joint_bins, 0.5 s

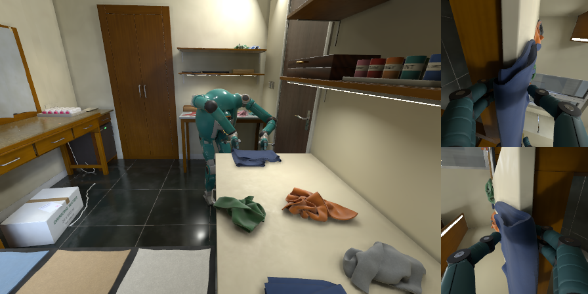R joints 117 31 -124 108 -155 99 147, 590 -119 812, 90 -30 -30, -28 11 -95, 45, tips 0 -31 146, 12 32 147, -12 30 147. L joints 62 49 -53 95 -8 -21 -108, 664 65 801, 80 -54 -26, 23 -11 97, 42, tips 0 30 145, 12 -29 146, -12 -30 146. Torso joints 396. Base. Camera 1731 -801 1347, -84 41 -36, 43 90 1

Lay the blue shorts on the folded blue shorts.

129 128 129 129 129 129 128 63 128 134 128 128 131 128 128 122 128 128 130 128 131 129 126 128 53 128 123 128 128 133 128 128 133 128 128 128 128 128
